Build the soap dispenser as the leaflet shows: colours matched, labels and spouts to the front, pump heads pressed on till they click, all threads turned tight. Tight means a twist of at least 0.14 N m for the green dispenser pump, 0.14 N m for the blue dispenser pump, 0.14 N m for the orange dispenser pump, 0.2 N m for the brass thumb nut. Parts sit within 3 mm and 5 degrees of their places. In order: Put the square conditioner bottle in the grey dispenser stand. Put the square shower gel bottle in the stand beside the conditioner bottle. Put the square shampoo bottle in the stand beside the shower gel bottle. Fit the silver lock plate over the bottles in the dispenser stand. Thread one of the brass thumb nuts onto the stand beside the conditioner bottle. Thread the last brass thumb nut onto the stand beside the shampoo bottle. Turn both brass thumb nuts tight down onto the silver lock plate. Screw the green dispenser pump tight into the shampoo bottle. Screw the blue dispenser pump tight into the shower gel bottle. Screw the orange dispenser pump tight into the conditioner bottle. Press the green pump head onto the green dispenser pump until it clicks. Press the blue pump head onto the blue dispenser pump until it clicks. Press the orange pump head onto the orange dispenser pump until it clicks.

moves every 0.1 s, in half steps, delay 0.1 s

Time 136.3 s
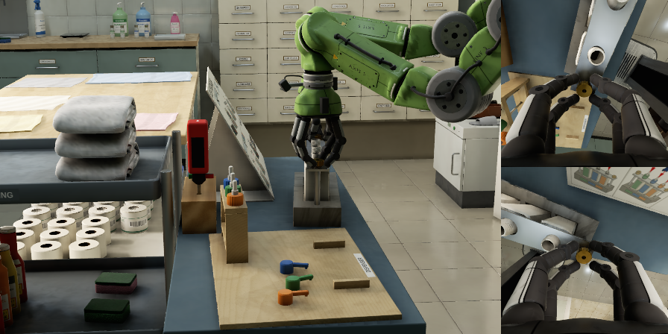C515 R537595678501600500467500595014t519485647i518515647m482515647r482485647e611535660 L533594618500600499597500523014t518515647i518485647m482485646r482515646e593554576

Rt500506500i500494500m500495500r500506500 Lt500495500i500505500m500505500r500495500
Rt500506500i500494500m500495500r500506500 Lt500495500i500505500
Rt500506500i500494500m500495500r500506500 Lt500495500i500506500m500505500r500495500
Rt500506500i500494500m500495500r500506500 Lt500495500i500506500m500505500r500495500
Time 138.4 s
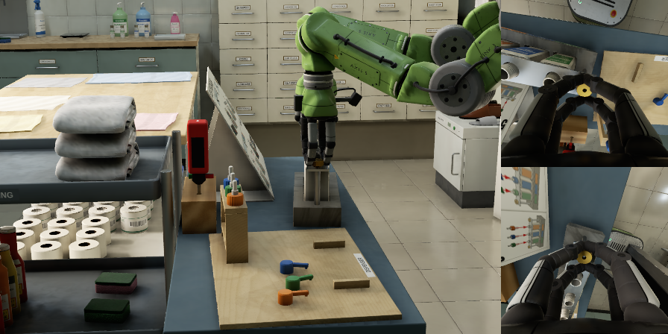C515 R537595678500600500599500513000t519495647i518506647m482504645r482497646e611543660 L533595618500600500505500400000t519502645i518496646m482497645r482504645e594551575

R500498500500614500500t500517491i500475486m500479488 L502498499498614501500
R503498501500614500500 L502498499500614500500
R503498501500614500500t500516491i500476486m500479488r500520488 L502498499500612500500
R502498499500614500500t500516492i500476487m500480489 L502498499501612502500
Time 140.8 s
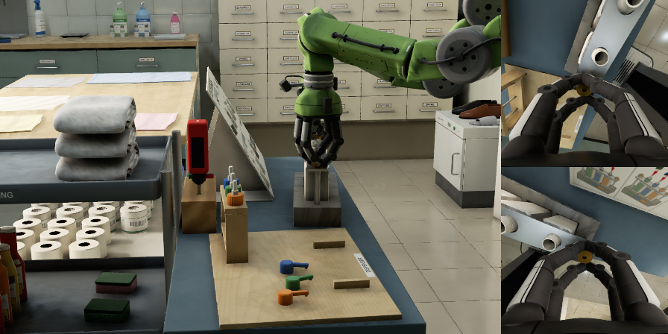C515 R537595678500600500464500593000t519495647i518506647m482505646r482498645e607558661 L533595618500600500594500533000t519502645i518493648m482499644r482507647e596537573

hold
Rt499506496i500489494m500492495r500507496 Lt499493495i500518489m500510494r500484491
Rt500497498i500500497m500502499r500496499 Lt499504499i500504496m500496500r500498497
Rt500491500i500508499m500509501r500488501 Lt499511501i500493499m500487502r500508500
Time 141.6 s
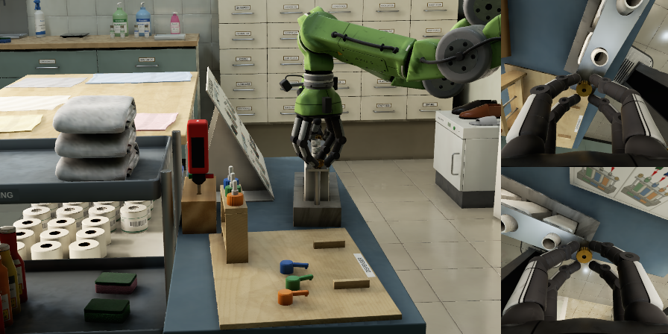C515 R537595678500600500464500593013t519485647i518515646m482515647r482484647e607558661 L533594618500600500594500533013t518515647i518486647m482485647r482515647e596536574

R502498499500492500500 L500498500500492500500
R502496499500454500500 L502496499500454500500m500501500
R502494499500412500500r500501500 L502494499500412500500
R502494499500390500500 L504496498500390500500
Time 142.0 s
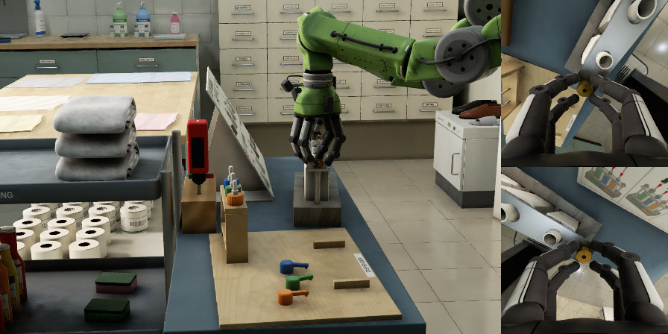C515 R536594678500600500444500583014t519485647i518515647m482515647r482484647e607557661 L533594618500600500585500553014t518515647i518485647m482484647r482515647e595537574

R502496499500386500500 L502496499500386500500
R502498499500386500500 L501498497500386500500
R501498497500386500500 L501500497500388500500
R501498497501384502500 L502500499500388500500
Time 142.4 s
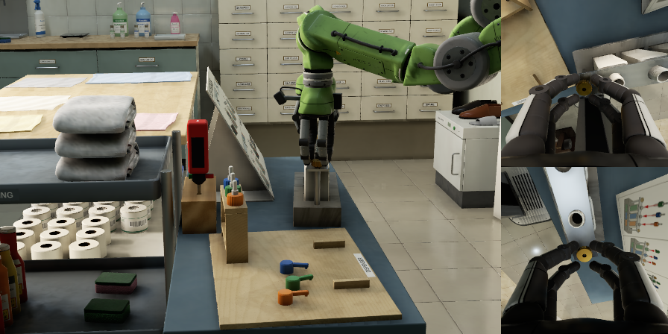C515 R536594678501600500401501514015t519485647i518515647m482515647r482485647e607555661 L533594618500600500518500598014t518515647i518485647m482485647r482515647e595540574

R504498498500386500500 L502498499500386500500
R502498499500386500500 L504498498500386500500
R502498499500386500500 L504498498500386500500
R502500499500386500500 L502500499500386500500
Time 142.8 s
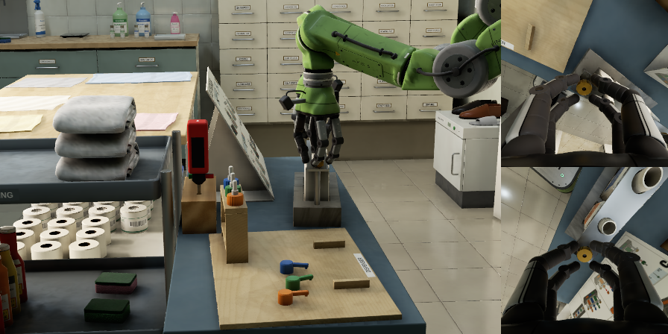C515 R536594678500600500423500436015t519485647i518515647m482515647r482485647e608553661 L533594618500600500440500580014t518515647i518485647m482485647r482515647e595543574

R502498499500386500500 L502500499500386500500
R502498499500386500500 L501500497500388500500
R502498499500384500500 L502500499500386500500
R503500497500386500500 L502498499500386500500
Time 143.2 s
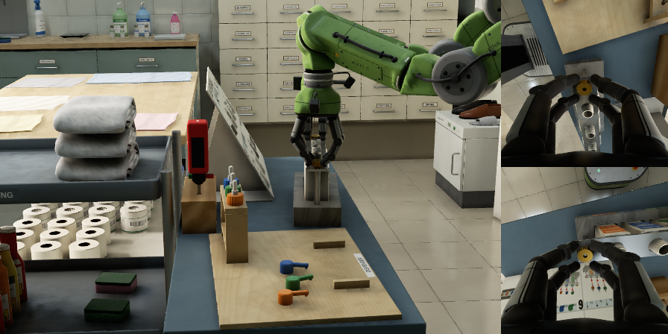C515 R537594678500600500496500400015t519485647i518515647m482515647r482485647e609550661 L533594618500600500400500509014t518515647i518485647m482485647r482515647e595546574

R501498497501386502500 L502498499500386500500
R502498499501386502500 L502498499500388500500
R502498499500386500500 L501500497499388498500
R502498499500386500500 L502498499500386500500
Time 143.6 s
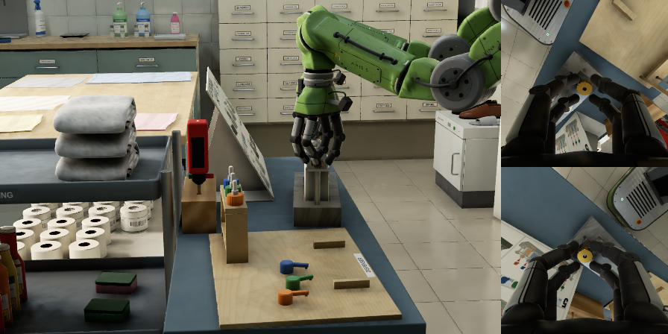C515 R537594678500600500572500430015t519485647i518515647m482515647r482485647e610548660 L533594618500600500426500433014t518515647i518485647m482485647r482515647e594549575

R502498499500386500500 L501500497500386500500
R504498498500386500500 L502498499500386500500
R504500498500386500500 L501498497500386500500
R502498499501386502500e504480498 L502498499500386500500
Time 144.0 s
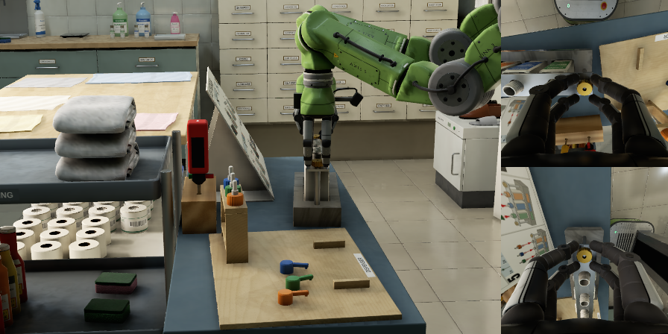C515 R537594678500600500600500506015t519485647i518515647m482515647r482485647e610544660 L533594618500600500500500400014t518515647i518485647m482485647r482515647e593551575

R501498497501386502500 L504500498500388500500
R502498499500384500500 L502500499500386500500
R502498499500384500500 L502500499501386502500
R502498499500386500500 L501498497501386502500
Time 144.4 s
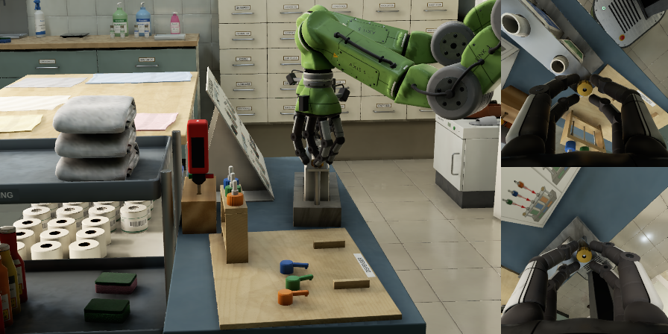C515 R537594678500600500562500578015t519485647i518515647m482515647r482485647e611540660 L533594618500600500574500432014t518515647i518485647m482485647r482515647e593553576

R501500497500386500500 L501498497500386500500
R502502499500386500500 L502502499502386499500
R504504498500394500500 L502504499500394500500
R502502499500432500500 L504502498500432500500
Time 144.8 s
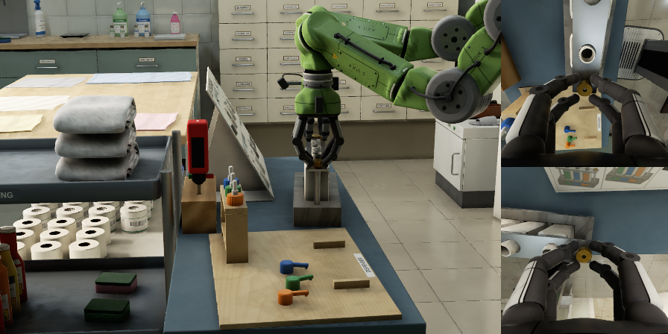C515 R537594678501600500484500599015t519485647i518515647m482515647r482485647e611537660 L533594618500600500600500508014t518515647i518485647m482485647r482515647e593554576

R502500499500474500500
hold
L501500497
Rt500503500i500497500m500497500r500503500 Lt500497500i500503500m500503500r500496500
R501498497t500506500i500494500m500495500r500505500 Lt500494500i500506500m500505500r500494500
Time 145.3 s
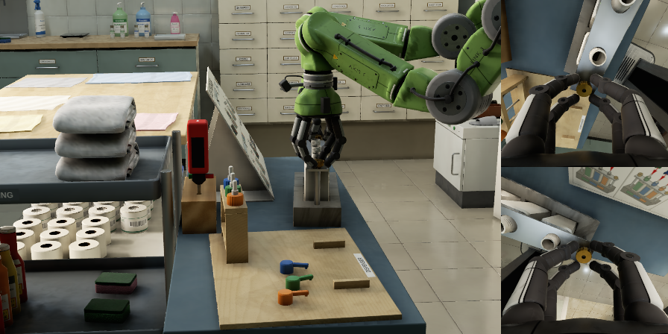C515 R537595678501600500464500593014t519485647i518515647m482515647r482485647e611536660 L533594618500600500596500528014t518515647i518485647m482485647r482515647e593555576

Rm500495500r500505500 Lm500505500r500494500
Rt500506500i500494500m500495500r500505500 Lt500494500i500506500m500505500r500494500
Rt500505500i500494500m500495500r500505500 Lt500494500i500506500m500505500r500494500
Rt500505500i500494500m500495500r500505500 Lm500505500
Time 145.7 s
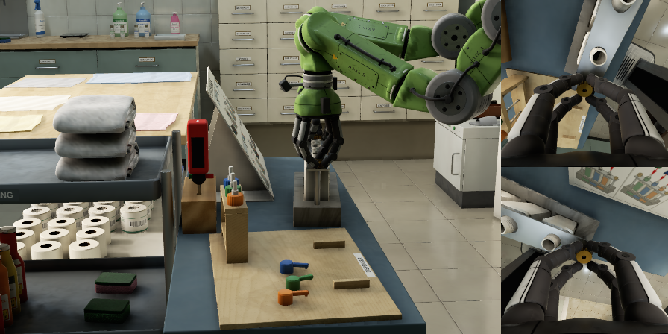C515 R536595678501600500465500594002t519491647i518510647m482510647r482490647e611536660 L533595618500600500596500528002t518509647i518491647m482490647r482509647e593555576

Rt500503498i500495498m500496498r500504498 Lt500497498i500505498m500504498r500494497
Rt500509496i500487494m500489495r500512495 Lt500491494i500514492m500513493r500486492
Rt500514493i500481490m500483491r500518491 Lt500485491i500522487m500521488r500478487
Ri500480490m500482492r500518491 Lt500482491i500525486m500524487r500476486
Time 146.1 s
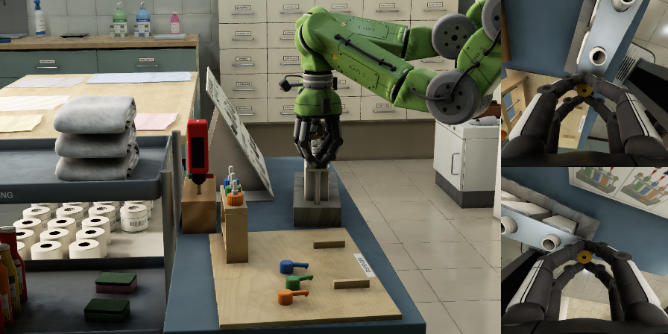C515 R536595678501600500465500594000t519494647i518507647m482506646r482493646e611536660 L533595618500600500596500528000t518506646i518494647m482493646r482505646e593555576

R502498499501508502500m500483492 L502496499501506502500m500523487
R502498499501546502500 L502496499501546502500
R502498499500588500500 L502498499500588500500i500524486
R502498499500610500500t499514494i500480490m500482491r500518491 L502498499500608500500
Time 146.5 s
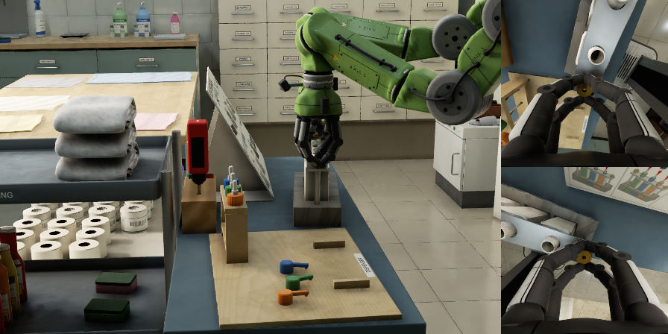C515 R537595678500600500477500597000t519495646i518506647m482505646r482494646e611537660 L533595618500600500599500515000t519504646i518494646m482495645r482505646e593555575

R502498499500614500500t499515492i500478488m500480489r500521489 L502498499500612500500m500522488
R501498497500614500500t499517491i500476486m500478487r500523487 L502498499500614500500
R502498499500614500500i500474485m500477486r500524486 L502498499500614500500
R502498499501616502500 L502498499500612500500
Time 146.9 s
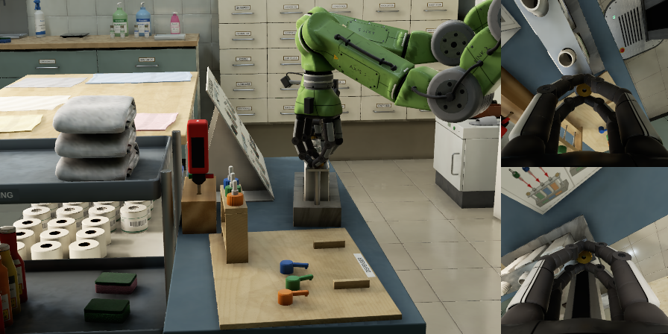C515 R537595678500600500555500583000t519496647i518506647m482505646r482495646e611540660 L533595618500600500579500439000t519504646i518494646m482495645r482505646e593554575

R502498499501616502500m500477487 L502498499500612500500
R500498500500616500500 L502498499500614500500
R500498500500614500500 L502498499500614500500
R500498500500614500500 L502498499500612500500
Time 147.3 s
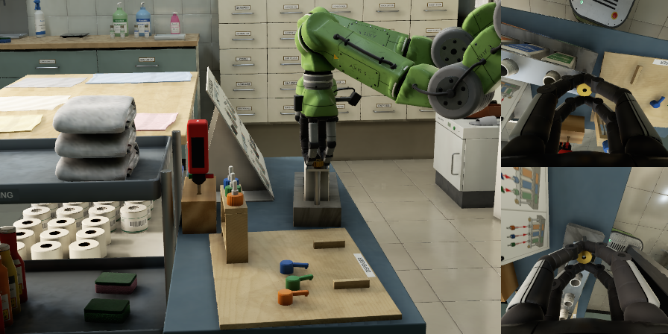C515 R537595678500600500599500514000t519496647i518506647m482505646r482495646e611544660 L533595618500600500509500400000t519504646i518494646m482497645r482503645e593552575

R502498499500616500500r500523487 L502498499500612500500
R503498501500616500500 L502498499500614500500
R502498499500614500500 L502498499501614502500
R502498499500614500500t500516491i500477486 L502498499501612502500
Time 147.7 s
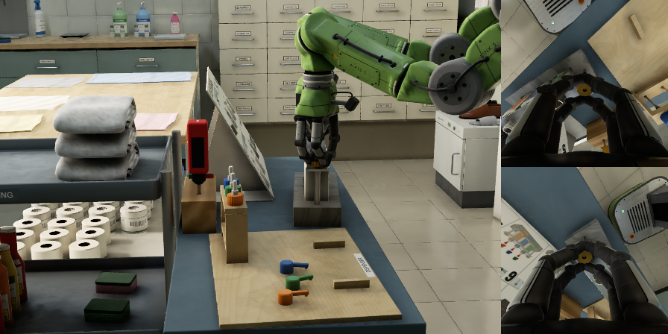C515 R537595678500600500577500436000t519497646i518504646m482503645r482497645e611547660 L533595618501600500433500426000t519502645i518497645m482497645r482504646e594550575

R502498499500616500500i500478487m500479488r500520488 L502498499500614500500
R502498499500616500500r500520488 L502498499500614500500e500482500
R503498501500616500500r500521488 L502498499500614500500r500476486
R502498499500614500500m500478487 L502498499501612502500
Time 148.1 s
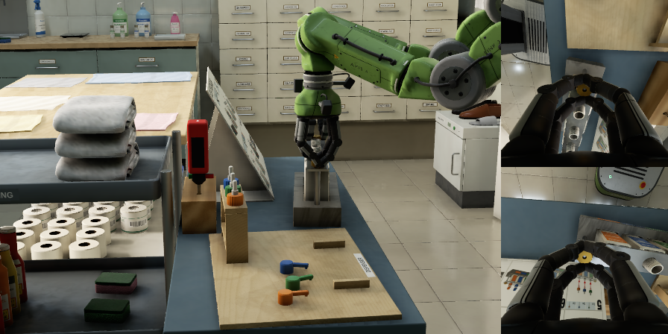C515 R536595678500600500503500400000t519497646i518503646m482504646r482497645e610550660 L533595618501600500400501499000t519502645i518495646m482498644r482504646e594548575

R502498499500614500500 L502498499501612502500
R502498499500616500500r500520489 L502498499500614500500
R502498499498616501500 L502498499500614500500i500524486
R502498499498616501500r500519489 L502498499500614500500
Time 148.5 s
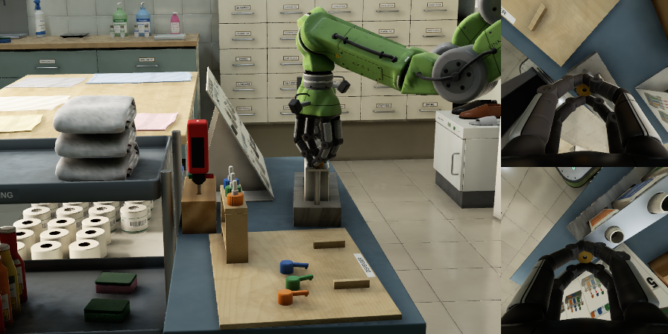C515 R537595678500600501428501431000t519497646i518503646m482505646r482498645e609553661 L533595618500600500431500573000t519502645i518495646m482498644r482504646e595545574

R502498499500616500500 L502498499500612500500
R502498499500614500500i500479488m500477487 L502498499501612502500
R502498499500614500500i500478487 L502498499501614502500
R502498499500614500500t499513494i500484492m500482491r500513493 L502498499500614500500
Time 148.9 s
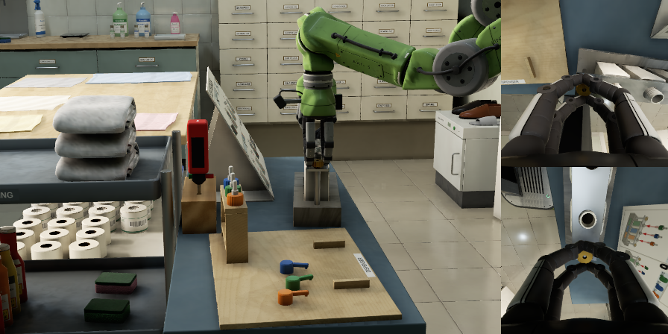C515 R537595678500600500400500508000t519495647i518503646m482506647r482498645e608555661 L533595618500600500506500600000t519501645i518494646m482498644r482505647e595542574

R500498500500614500500 L502498499500612500500
R501498502500616500500t499514493i500483491m500480490 L502498499500612500500i500525486
R503498501500608500500t500510495i500488494m500487494r500509496 L502498499500606500500
R504498498500570500500m500485493 L500498500500568500500
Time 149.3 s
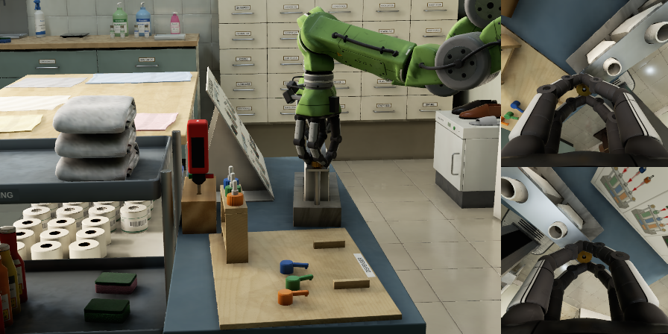C515 R536595678500600500439500579000t519494647i518502646m482506647r482499644e607557661 L533595618500600500578500563000t519501644i518494647m482498644r482505647e596539574

Rt500514493i500486492m500481490r500511494 L500498500500526500500
R503500497500504500500t499515493i500485492m500479489r500512493 Lt499490495i500522488m500515492r500478488
Rt499516492i500482490m500476487r500515492 Lt499488494i500524486m500517491r500476486
Lt499488493i500525485m500518489r500475485
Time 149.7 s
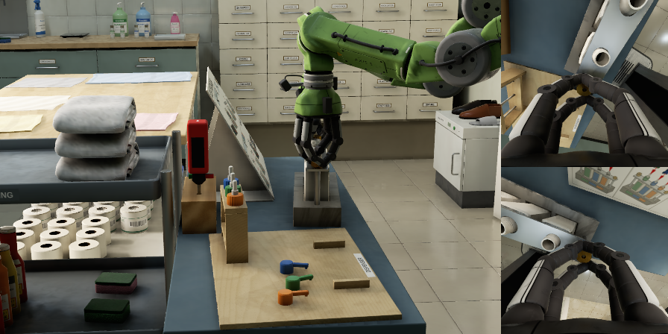C515 R536595678500600500466500594000t519495647i518502645m482509648r482499644e607557661 L533594618500600500593500536000t519501644i518494647m482499644r482505647e596538574

Lm500518490
Ri500483490m500477487r500514492 Lt499493496i500518490m500511494r500483490
Rt500515492i500484491m500477488r500514493 Lt499505500i500503496m500497500r500498497
Ri500483491 Lt500513502i500492499m500488502r500508499
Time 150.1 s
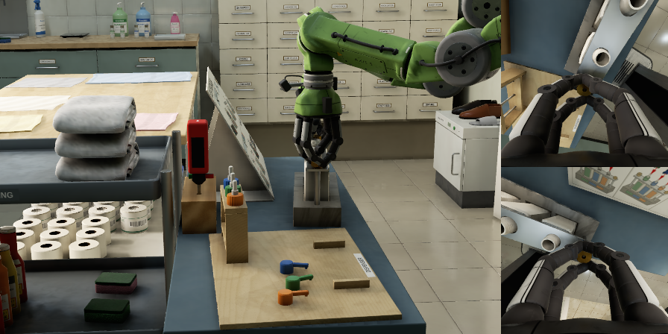C515 R536595678500600500465500594000t519495647i518502645m482509648r482499644e607557661 L533595618500600500593500536000t519502645i518494647m482499644r482505647e596538574

Rt500516492i500482490m500476487r500515492 Lt500513503i500489501m500486503r500510501
Lt500511502i500489502m500486503r500511501
Lt500504500i500495501m500491502r500507501
Rt499515492i500484491m500478488r500513493 L504500498m500498500r500502500
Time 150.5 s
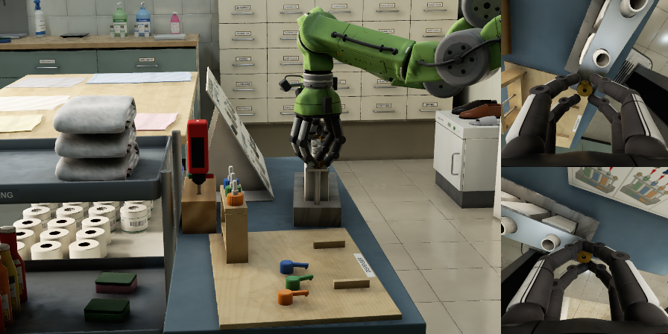C515 R536595678500600500465500594000t519494648i518502645m482509648r482499644e607557661 L532594618500600500593500537015t519516647i518485647m482485646r482515646e595538574

Rt499514493i500485493m500479490r500512494 L504500498500492500500t500499500m500501500
Rt499515492i500484492m500478489r500513493 L503496497500456500500r500499500
Rm500477488r500514493 L501494497500416500500
Ri500485492m500478489r500513494 L501494497500396500500
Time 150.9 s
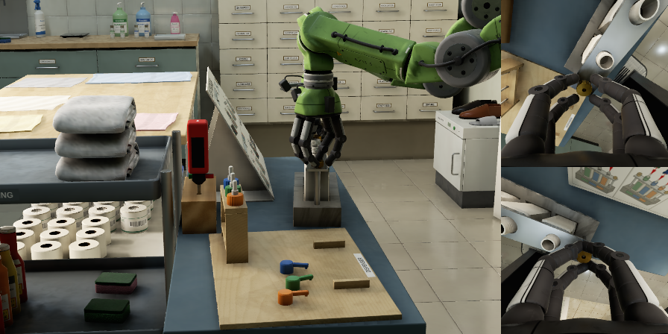C515 R536595678500600500465500594000t519494647i518502645m482509648r482499644e607557661 L533594618500600500583500555015t519515647i518485647m482484647r482516646e596538574

Rr500513493 L502498499500392500500
Ri500484491m500477488r500514493 L502498499500392500500
Rr500514492 L502498499501392502500
Rt500516492i500483491r500515492 L504498498501392502500
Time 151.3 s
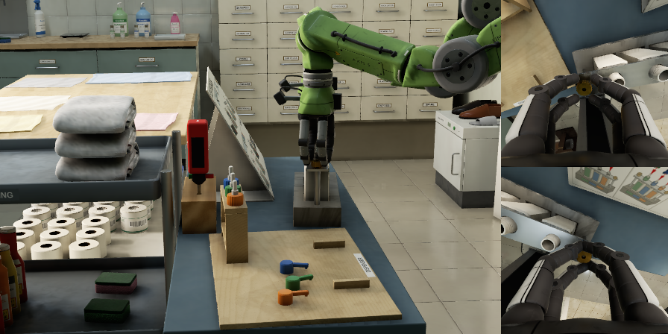C515 R536595678500600500465500594000t519494647i518502645m482509648r482499644e607557661 L533594618500600500520500598015t519515647i518485647m482485647r482515646e595541574

Rm500476487 L504498498500392500500
Ri500482490 L501500497500392500500
Rt500516492i500483491m500477488r500514493 L501500497500392500500
Rt499515492i500484491m500478488r500513493 L502498499500394500500
